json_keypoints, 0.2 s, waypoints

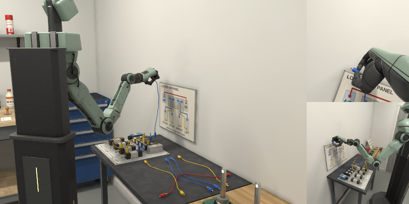R 776 -277 410, 76 -29 -58, 39 -51 77, 0, tips 25 41 129, 24 68 131, 8 54 76, -14 52 67. Base. Camera -1187 -768 651, 95 24 -19, 25 -97 0
{"arm": {"points": [684.9, -241.6, 479.2, 772.3, -271.4, 401.9, 780.2, -281.9, 417.6], "thumb": [25.0, 41.4, 128.7], "index": [24.4, 67.8, 131.3], "middle": [8.3, 54.1, 75.8], "ring": [-13.6, 52.2, 66.8]}, "base": [0.0, 0.0, 0.000]}

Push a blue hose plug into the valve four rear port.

{"arm": {"points": [684.9, -241.6, 479.3, 772.4, -271.6, 402.2, 780.1, -281.8, 417.5], "thumb": [25.8, 48.6, 125.5], "index": [25.4, 61.2, 128.0], "middle": [8.3, 54.1, 75.9], "ring": [-13.6, 52.3, 66.7]}, "base": [0.1, 0.0, 0.000]}
